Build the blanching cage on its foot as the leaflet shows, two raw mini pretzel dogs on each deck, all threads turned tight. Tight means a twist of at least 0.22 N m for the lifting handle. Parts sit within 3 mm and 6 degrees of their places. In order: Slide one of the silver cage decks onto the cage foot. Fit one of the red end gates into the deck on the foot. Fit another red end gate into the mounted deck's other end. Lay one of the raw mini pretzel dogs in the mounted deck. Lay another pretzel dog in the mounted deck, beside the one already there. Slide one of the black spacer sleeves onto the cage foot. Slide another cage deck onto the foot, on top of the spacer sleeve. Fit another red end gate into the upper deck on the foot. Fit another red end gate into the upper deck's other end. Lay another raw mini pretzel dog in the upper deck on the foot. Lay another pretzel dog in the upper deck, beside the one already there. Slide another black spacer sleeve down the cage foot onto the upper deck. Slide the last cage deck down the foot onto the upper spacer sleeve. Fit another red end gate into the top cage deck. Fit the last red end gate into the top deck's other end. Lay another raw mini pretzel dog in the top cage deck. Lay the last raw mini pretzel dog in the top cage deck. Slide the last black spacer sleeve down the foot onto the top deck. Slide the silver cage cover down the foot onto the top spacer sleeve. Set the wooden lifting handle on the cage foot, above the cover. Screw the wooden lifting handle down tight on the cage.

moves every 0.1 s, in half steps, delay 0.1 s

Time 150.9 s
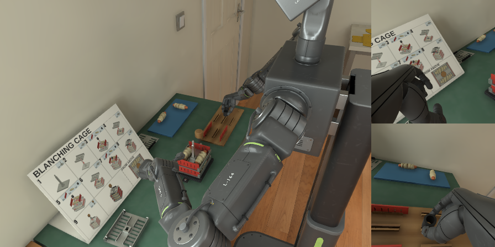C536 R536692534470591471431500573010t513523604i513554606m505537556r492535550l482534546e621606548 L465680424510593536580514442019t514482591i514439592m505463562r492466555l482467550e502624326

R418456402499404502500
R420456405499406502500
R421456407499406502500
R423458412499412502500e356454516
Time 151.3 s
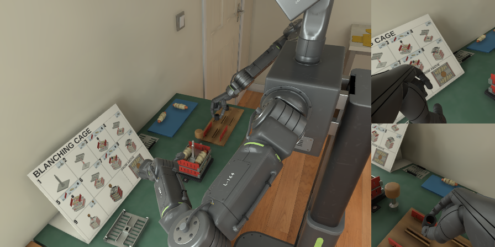C536 R524686518488591460405501530010t513523604i513554606m505537556r492535550l482534546e611606551 L465680424509593536580514442019t514482591i514439592m505463562r492466555l482467550e502624326

R426458417501416503500e363466506
R426458417499418502500e377496496
R425456406499414502500
R423452395497408501500
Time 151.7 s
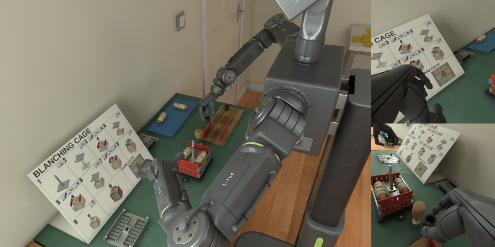C536 R513681505508591460401501484010t513523604i513554606m505537556r492535550l482534546e590601553 L464681424510593536580514442019t514482591i514439592m505463562r492466555l482467550e502624326

R417450387497406501500
R414450382496406501500
R412450377497410501500t501507499l500500499e328520421
R419456381497418501500e340514410
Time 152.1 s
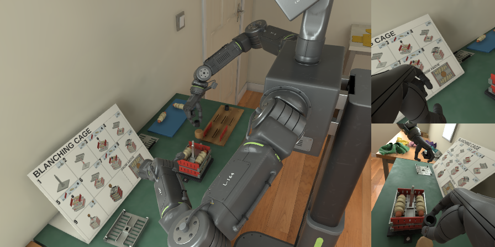C536 R500674489526591468421501439010t513523604i513554606m505537556r492535550l482534546e568606548 L465680424509593536580514442019t514482591i514439592m505463562r492466555l482467550e502624326

R428466392497432501500e357512403
R449478418499452502500
R472488451499472502500
hold
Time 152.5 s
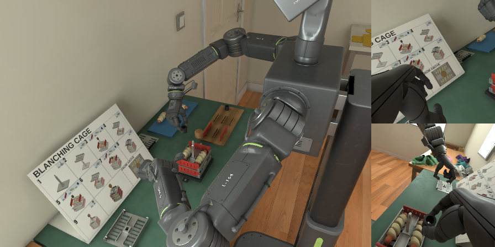C536 R488668472537591480452500412010t513523605i513554606m505537556r492535550l482534545e545608535 L464681424510593536580514442019t514482591i514439592m505463562r492466555l482467550e502624326

R499498496
hold
hold
hold
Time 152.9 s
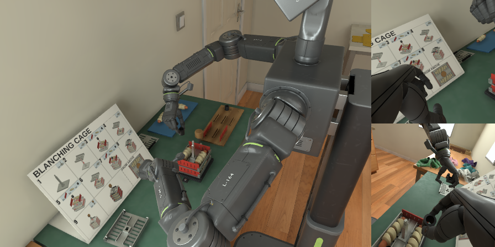C536 R487667470538591482457500410010t513523605i513554606m505537556r492535550l482534545e542608532 L465680424510593536580514442019t514482591i514439592m505463562r492466555l482467550e502624326

hold
hold
R505500504
hold
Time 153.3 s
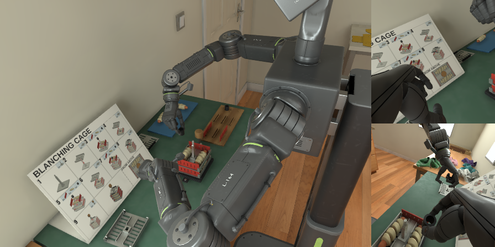C536 R487667469538591482457500410010t513523605i513554606m505537556r492535550l482534545e542608532 L464681424510593536580514442019t514482591i514439592m505463562r492466555l482467550e502624326

hold
hold
hold
R537506485502500501500
R566516471504500501500
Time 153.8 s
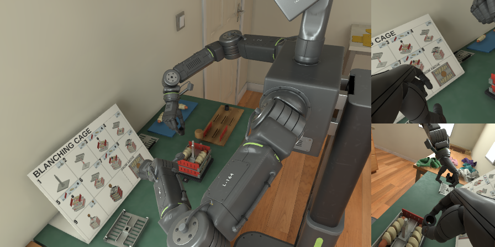C536 R487668470538591482456500410010t513523605i513554606m505537556r492535550l482534545e542608532 L464681424510593536580514442019t514482591i514439592m505463562r492466555l482467550e502624326

R574524465503500503500
R559528473e517502514
R535534484
R517544493
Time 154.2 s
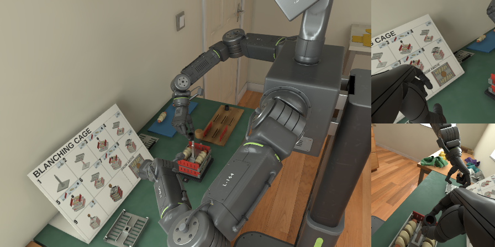C536 R497671465536592483457501410010t513523605i513554606m505537556r492535550l482534545e546608535 L465680424510593536580514442019t514482591i514439592m505463562r492466555l482467550e502623326

R507556498
R504566501
R504578501502500501500
R504586499e490548478
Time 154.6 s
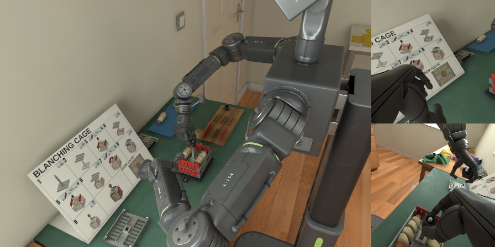C536 R497680465537591483457501410010t513523605i513554606m505537556r492535550l482534545e545612534 L464681424510593536580514442019t514482591i514439592m505463562r492466555l482467550e502624326

R504578499
R504562501
R504536501
R504518501
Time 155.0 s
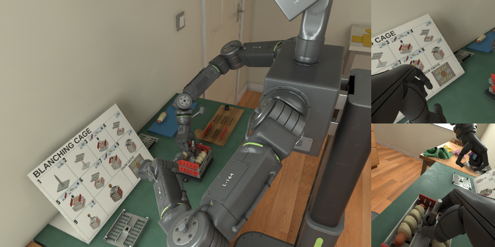C536 R498692465537592484457502410010t513523605i513554606m505537556r492535550l482534545e544619531 L464681424510593536580514442019t514482591i514439592m505463562r492466555l482467550e502624326

hold
hold
Rt502507498
hold
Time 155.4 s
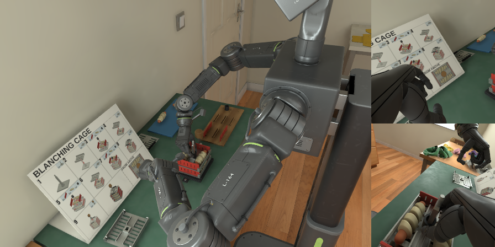C536 R498693465536592484456502410010t513524605i513554606m505537556r492535550l482534545e545621531 L464681424510593536580514442019t514482591i514439592m505463562r492466555l482467550e502623326

Rt501505499i500495499
Rt500502500i500498500
R504496501t499499500i500501500 L501500496
Rt499499500 L485510474499496497500
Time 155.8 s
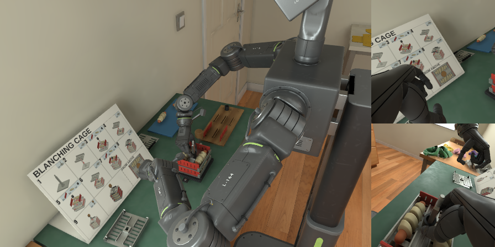C536 R498693465536592484456502410011t514523605i513555606m505537556r492535550l482534545e545621531 L464681424510593536580514442019t514482591i514439592m505463562r492466555l482467550e502624326

R502494501t500498500i500502500 L467522447499494496500
R502484501t500497500i500502500 L450534421500490494500
R499472504500502500500t500494500i500505500m500500501r500500501l500500501 L441540403501486492500
R488460523497514501500t500495500m500499503r500500502l500500502 L435542395499482489500
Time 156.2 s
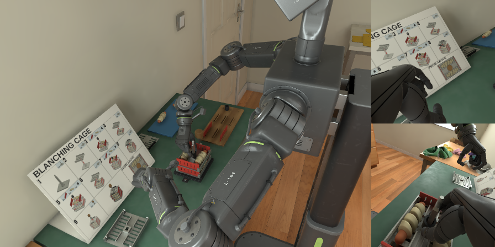C536 R498692465536592484456502410014t513521605i513558606m505537556r492535550l482534545e545620531 L459684416511593536582512445019t514482591i514439592m505463562r492466555l482467550e503621324

R475452551497530503500t500497500m500500504l500500503 L434544392499480489500
R477452589496552505500m500500505r500500502e561464558 L433542394500480487500
R488454620496568507500e592458574 L433542394500480487500
R507460639495580509500r500500502l500500501e615454579 L433540396499480489500
